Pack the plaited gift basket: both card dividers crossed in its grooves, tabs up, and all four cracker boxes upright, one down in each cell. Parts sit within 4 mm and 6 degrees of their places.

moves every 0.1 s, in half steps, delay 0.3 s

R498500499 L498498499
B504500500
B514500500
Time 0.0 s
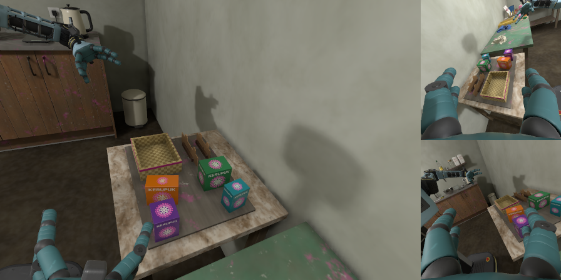C535 R465574296478516596592535515112t519434631i519566631m481566631r481434631e404585230 L406565448573530439432537436112t519566631i519434631m481434631r481566631e308525435

R501500498 B527500500
B539500500
B547500500
B552500501
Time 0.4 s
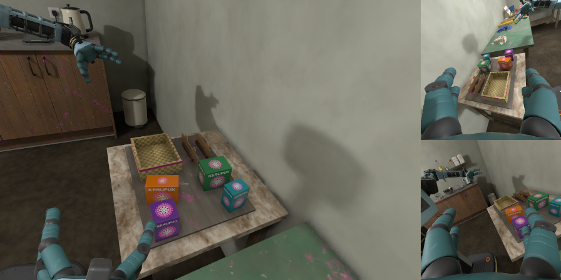C535 R467573296478516596592535515112t519434631i519566631m481566631r481434631e407585230 L408564448574529439432537436112t519566631i519434631m481434631r481566631e311525436

B552500501
B547500500
L493498497 B539500500
B528500500
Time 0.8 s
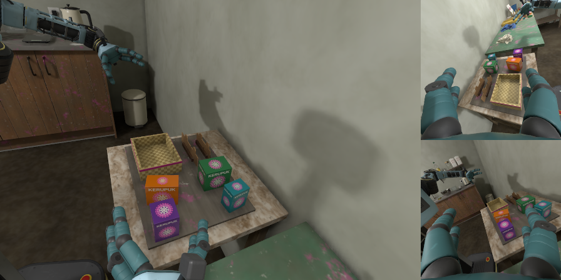C535 R489574299478516596592536515112t519434631i519566631m481566631r481434631e426585232 L430565451574530439432537436112t519566631i519434631m481434631r481566631e329525438

B515500500
hold
hold
hold
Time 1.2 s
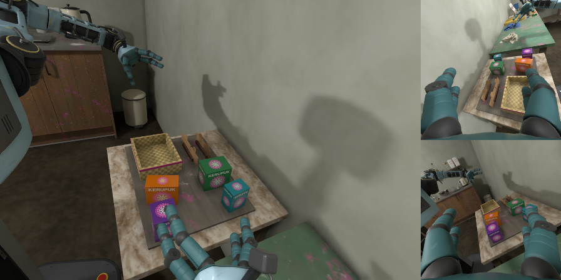C535 R505574301478516596592536515112t519434631i519566631m481566631r481434631e442585234 L445565453573530439432537436112t519566631i519434631m481434631r481566631e346525440

hold
hold
hold
hold
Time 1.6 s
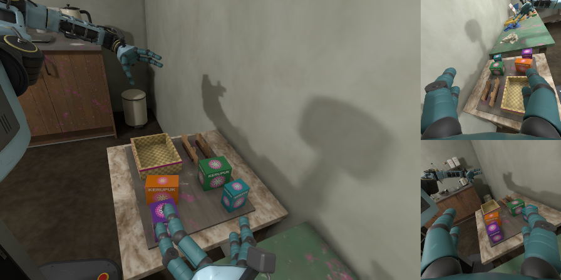C535 R504574301478516596592535515112t519434631i519566631m481566631r481434631e443585235 L444564452574529439432537436112t519566631i519434631m481434631r481566631e347525440

hold
hold
hold
L501500498t500499500i500501500m500501500r500499500
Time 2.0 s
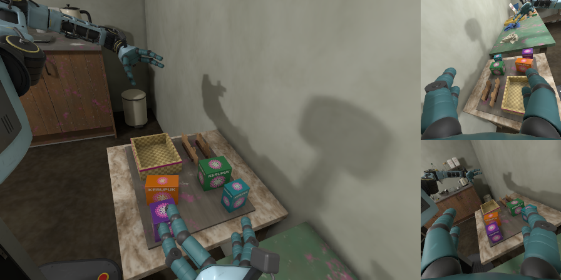C535 R504574301478516596592535515112t519434631i519566631m481566631r481434631e444585235 L445565453574530439432537436112t519566631i519434631m481434631r481566631e347525440

L504506495504504497500t500488500i500512500m500512500r500488500
L511514492508510493500i500512500m500512500
L524530487512518488500t500489500i500511500m500511500r500489500
L536544484518524482500t500489500i500511500m500511500r500489500
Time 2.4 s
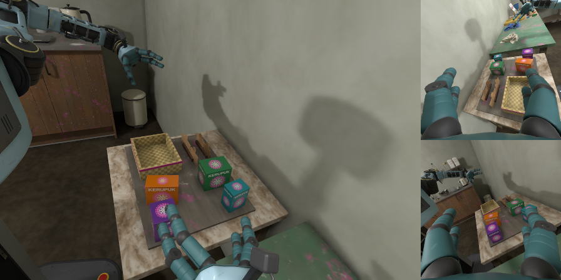C535 R504574301478516596592536515112t519434631i519566631m481566631r481434631e444585235 L445565453574530439432537436112t519565631i519435631m481435631r481565631e347525440

L548556478521530479500t500489500i500511500m500511500r500489500
L553562477525534476500t500489500i500511500m500511500r500489500
L554564475527536475500t500489500i500511500m500511500r500489500
L552562474528538473500t500489500i500511500m500511500r500489500
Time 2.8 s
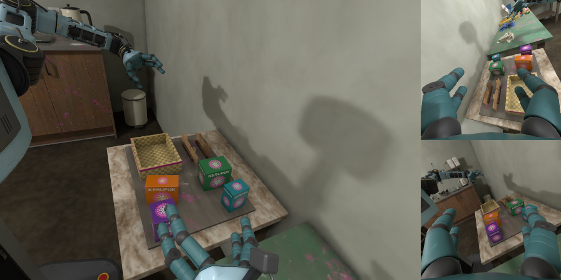C535 R504574301478516596592535515112t519434631i519566631m481566631r481434631e444585235 L449570451569529434429546446084t519549631i519449631m481449631r481551631e351528444

L552560474528538473500t500489500i500511500m500511500r500489500
L550558475528538473500t500488500i500511500m500511500r500489500
L548554478528538473500t500488500i500512500m500512500r500488500
L543550479528538473500t500487500i500512500m500512500r500488500
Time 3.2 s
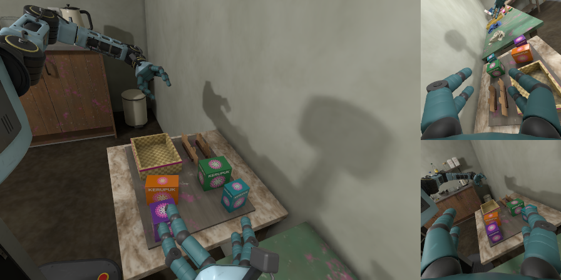C535 R504574301478516596592535515112t519434631i519566631m481566631r481434631e444585235 L457580447559530425428562468057t519535631i519462632m481462632r481538632e362536450

L541546479528536473500t500494499i500513499m500513499r500487499
L538542480528536473500t500494499i500506499m500506499r500494499
L535538481528536473500t500497500i500506500m500506500r500494500
L532536484528538473500t500497500i500504499m500504499r500496499
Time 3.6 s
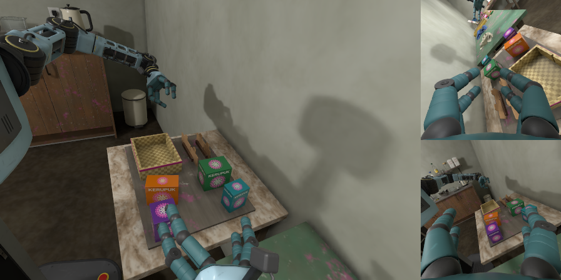C535 R504574301478516596592535515112t519434631i519566631m481566631r481434631e444585235 L465589444547533418434575492029t519521632i519475632m481475632r481525632e374543454

L529532485526538473500t500492498i500513496m500513496r500487496
L527526486526538473500t500497499i500504499m500504499r500496499
L524524487528538473500t500501501i500499501m500499501r500501501
L521522488528538473500t500504501
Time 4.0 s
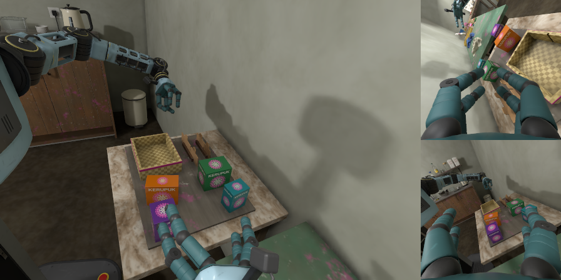C535 R504574301478516596592535515112t519434631i519566631m481566631r481434631e444585235 L470595441535539415446583516018t519516631i519483631m481483631r481518631e384548455

L519520489528538473500t500503501
L519518489528538473500
L519520487528538473500
L519520487528538473500
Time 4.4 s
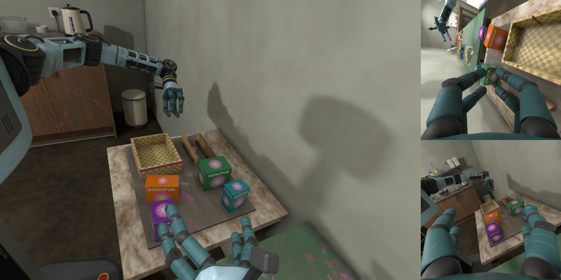C535 R504574301478516596592535515112t519434631i519566631m481566631r481434631e444585235 L474599440524547415465586538015t519516631i519484631m481484631r481516631e393552454

L519520489528536473500
L519518489528536473500
L519518489528538473500
L519518489526538473500
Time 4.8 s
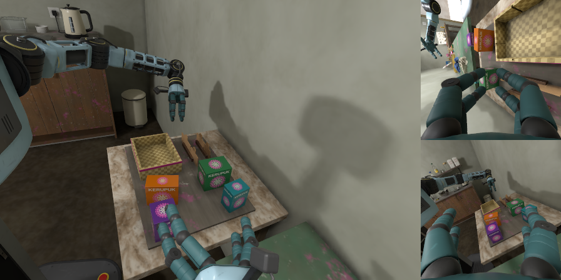C535 R504574301478516596592535515112t519434631i519566631m481566631r481434631e444585235 L477603438514557419487582555017t519516631i519484631m481484631r481516631e400554453

L519520489528538473500
L517520488528538473500e526494492
L517518488529538472500
L517518488527538471500
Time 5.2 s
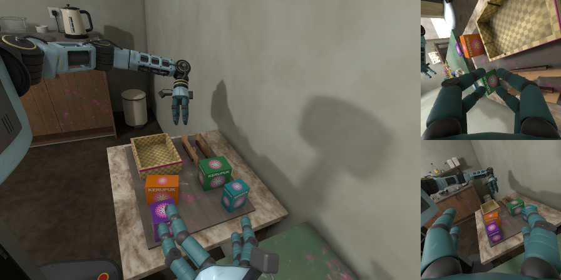C535 R504574301478516596592535515112t519434631i519566631m481566631r481434631e444585235 L480606437507566426511574567017t519516631i519484631m481484631r481516631e405555451

L518518486526538473500
L517520488528538473500
L519520489528538473500
L517520488528538473500
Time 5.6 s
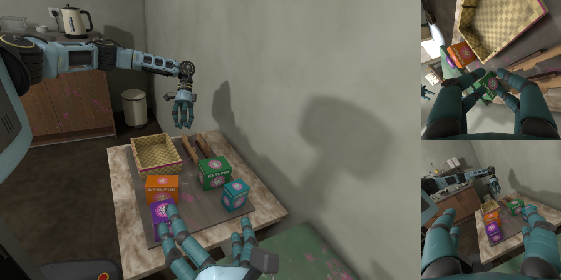C535 R504574301478516596592535515112t519434631i519566631m481566631r481434631e443585235 L483610435503576435535560572017t519516631i519484631m481484631r481516631e408554450

L518520486526538473500
L517520488528538473500
L517520488528538473500
L517518488529538472500
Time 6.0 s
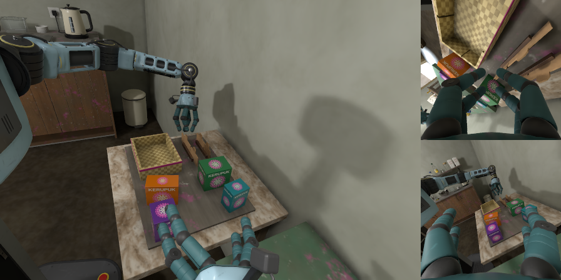C535 R504574301478516596592535515112t519434631i519566631m481566631r481434631e443585235 L486614434502584446558543570017t519516631i519484631m481484631r481516631e410554449

L517518488526538473500
L515518487526538473500
L514518489523534475500
L511516490522530477500
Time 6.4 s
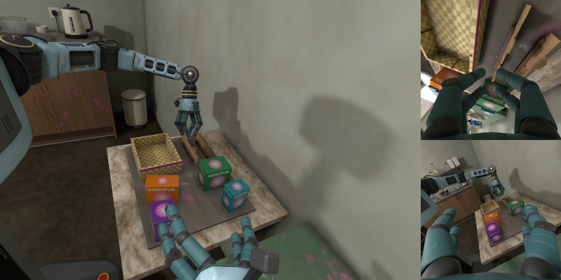C535 R504574301478516596592535515112t519434631i519566631m481566631r481434631e443585235 L489617433505591459576523560017t519516631i519484631m481484631r481516631e410554449

L508512493517522484500
L504508495512516488500
hold
hold
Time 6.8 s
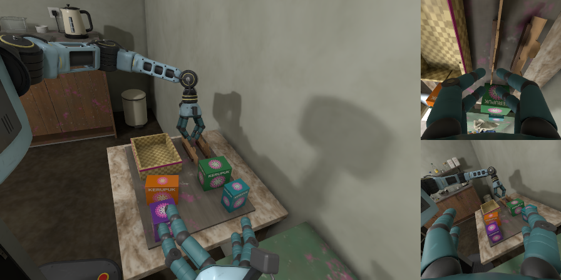C535 R504574301478516596592535515112t519434631i519566631m481566631r481434631e443585235 L491620431511594469588506547017t519516631i519484631m481484631r481516631e410554449

hold
L499498497501502498500
hold
hold
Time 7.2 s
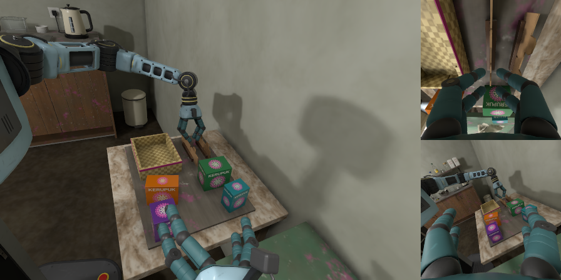C535 R504574301478516596592535515112t519434631i519566631m481566631r481434631e443585235 L492621431513595472591501543017t519516631i519484631m481484631r481516631e410555450

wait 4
L496498498
hold
hold
hold
L498510499
L497522501
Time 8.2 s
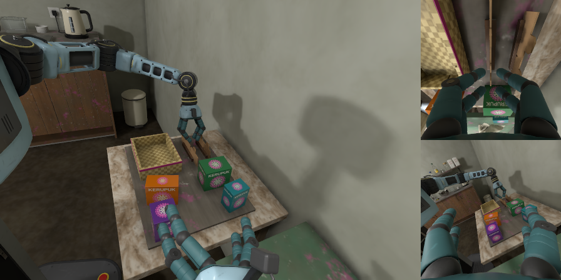C535 R504574301478516596592535515112t519434631i519566631m481566631r481434631e443585235 L492621431513595472591500542017t519516631i519484631m481484631r481516631e409554450

L497540501
L497554501
L498560499
L498558499
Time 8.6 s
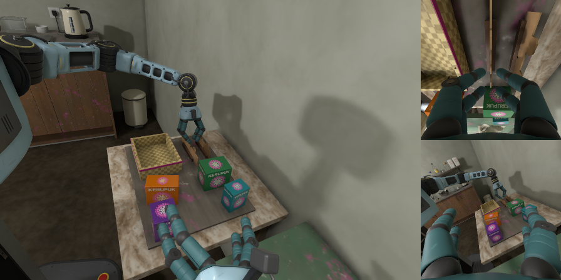C535 R504574301478516596592535515112t519434631i519566631m481566631r481434631e443585235 L492623431513595472591500542017t519516631i519484631m481484631r481516631e409555450

L498544499
L498530499
hold
hold
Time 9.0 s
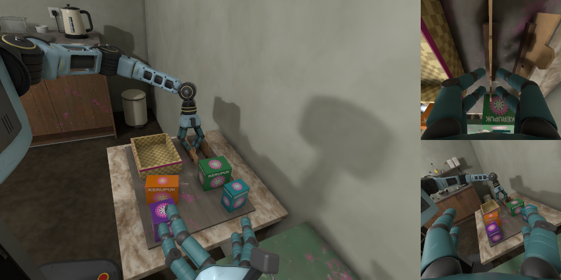C535 R504574301478516596592535515112t519434631i519566631m481566631r481434631e443585235 L492632431513595472591500542017t519516631i519484631m481484631r481516631e411558448

hold
Lt500495500i500505500m500505500r500495500
hold
Lt500495500i500505500m500505500r500495500
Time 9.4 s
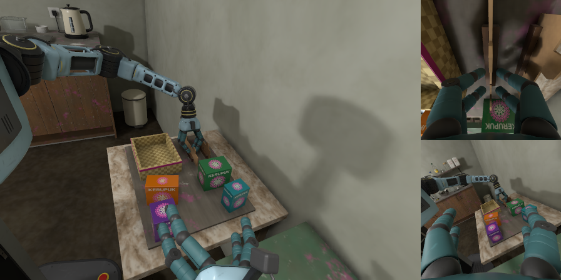C535 R504574301478516596592535515112t519434631i519566631m481566631r481434631e443585235 L492635431513595472591500542017t519516631i519484631m481484631r481516631e412559448

Lt500495500i500505500m500505500r500495500
Lt500495500i500505500m500505500r500495500
Lt500495500i500505500m500505500r500495500
Lt500495500i500505500m500505500r500495500
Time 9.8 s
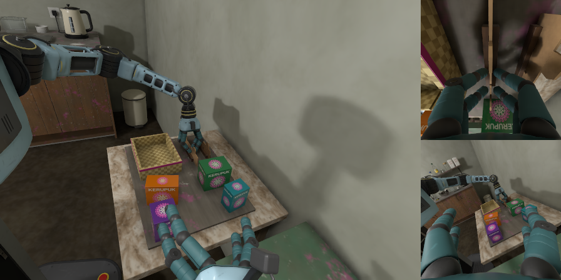C535 R504574301478516596592535515112t519434631i519566631m481566631r481434631e443585235 L492635431513595472591500542007t519511631i519488631m481488631r481512631e412559448

Lt500495497i500508496m500508496r500492496
Lt500486491i500522487m500522487r500479487
Lt500478485i500534475m500533476r500468476
Lt500476485i500534474m500534474r500466474
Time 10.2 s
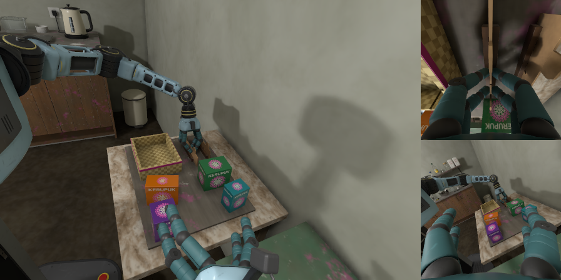C535 R504574301478516596592535515112t519434631i519566631m481566631r481434631e443585235 L492635431513595472591500542000t519507632i519491632m481492632r481508632e412559448

Lt500477486
Lr500467476
L498496499m500533475
L498482499
L496464498
L487436494
L471416486
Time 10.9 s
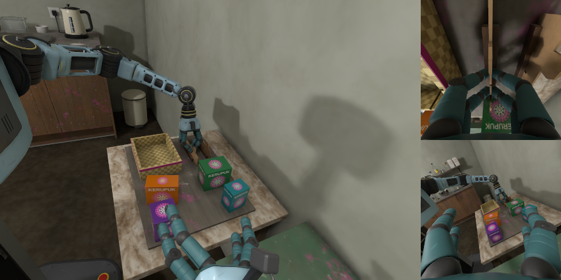C535 R504574301478516596592535515112t519434631i519566631m481566631r481434631e443585235 L492635431513595472591500542000t519506630i519494630m481494630r481506630e412559448

L440416472
L410430457
L388450447
L376468444
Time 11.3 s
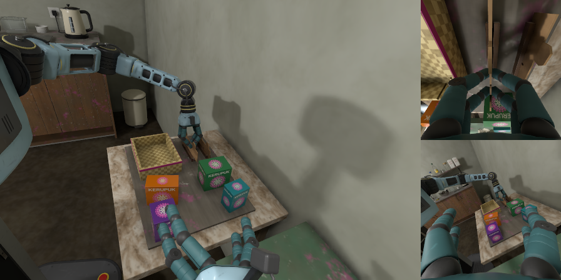C535 R504574301478516596592536515112t519434631i519566631m481566631r481434631e443585235 L491627430513595472591499542000t519506630i519494630m481494630r481506630e409556450

L384484445
L399496452
L426506465
L451510477
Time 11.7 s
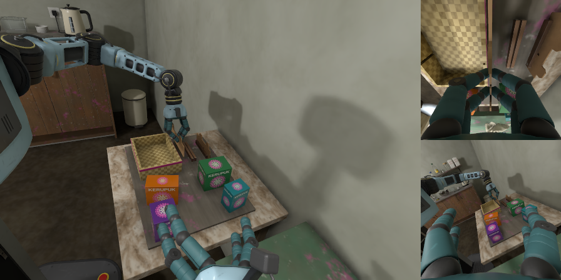C535 R504574301478516596592535515112t519434631i519566631m481566631r481434631e443585235 L476618424514595473591498542000t519506630i519494630m481494630r481506630e394551454

L473510487
L486508493
hold
L496502498
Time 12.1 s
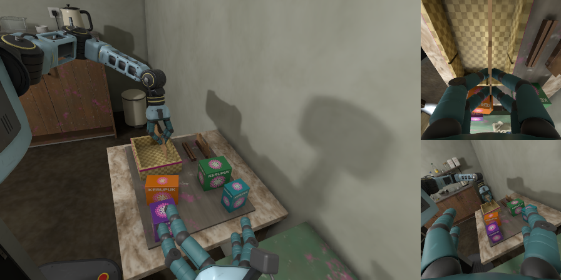C535 R504574301478516596592535515112t519434631i519566631m481566631r481434631e444585235 L463618418514595473591499542000t519506630i519494630m481494630r481506630e384547455

hold
hold
L499502497499500502500
L499506497497500501500
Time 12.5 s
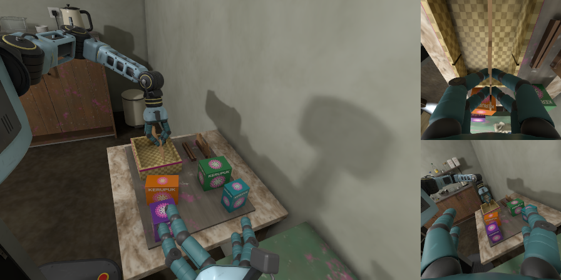C535 R504574301478516596592535515112t519434631i519566631m481566631r481434631e444585235 L462619417513595472591500542000t519506630i519494630m481494630r481506630e384547455

L499508497496500503500
L498510499
L498512499
L498514499
L496512498
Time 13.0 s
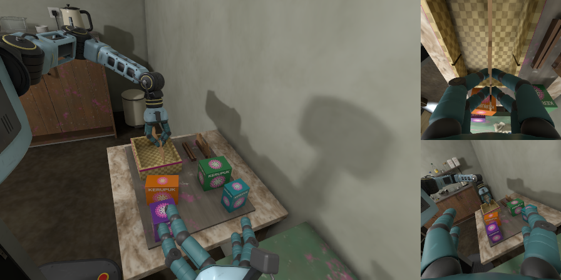C535 R504574301478516596592535515112t519434631i519566631m481566631r481434631e444585235 L462620417512595471591501542000t519506630i519494630m481494630r481506630e384548455

L496510498
L498506499t500478487
hold
hold
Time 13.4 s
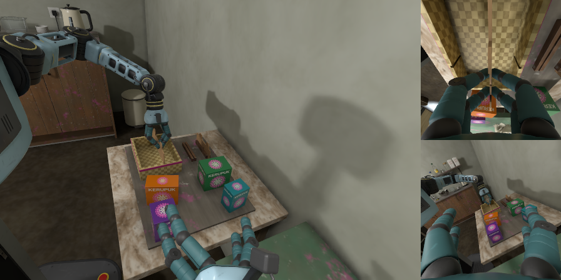C535 R504574301478516596592535515112t519434631i519566631m481566631r481434631e444585235 L462622417512595471591502542000t519506630i519494630m481494630r481506630e385548455

L498500499
hold
hold
hold
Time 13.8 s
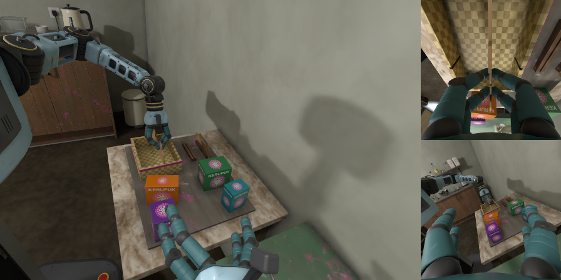C535 R504574301478516596592535515112t519434631i519566631m481566631r481434631e444585235 L462623417512595471591502542000t519506630i519494630m481494630r481506630e385548455

hold
L498510499
L498522499502500501500
L498540499504500502500
L498550499504500500500
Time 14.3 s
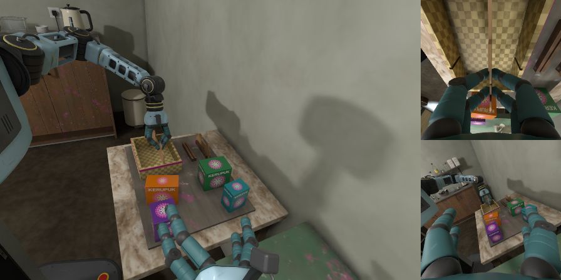C535 R504574301478516596592535515112t519434631i519566631m481566631r481434631e444585235 L462623417512595471591502542000t519506630i519494630m481494630r481506630e385548455

L498548499504500500500
L498538499
L498524499
L498514499
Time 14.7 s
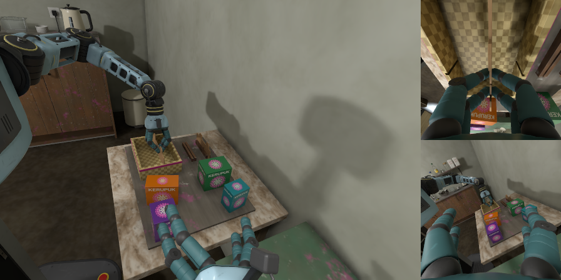C535 R504574301478516596592535515112t519434631i519566631m481566631r481434631e444585235 L462628417511595472591502542000t519506630i519494630m481494630r481506630e387550455

hold
hold
hold
Lt500484491i500527482m500527482r500474483
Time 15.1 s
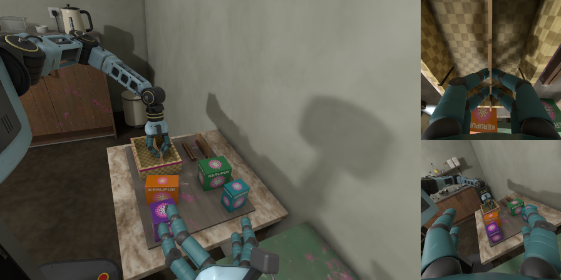C535 R504574301478516596592535515112t519434631i519566631m481566631r481434631e444585235 L462634417511596473591501542000t519506630i519494630m481494630r481506630e389551454

L498500499t500494497i500510495m500510495r500490495
Lt500501500i500499500m500499500r500501500
Lt500503500i500497500m500497500r500503500
Lt500505500i500495500m500495500r500505500
Lt500507500i500493500m500493500r500507500
Lt500506501
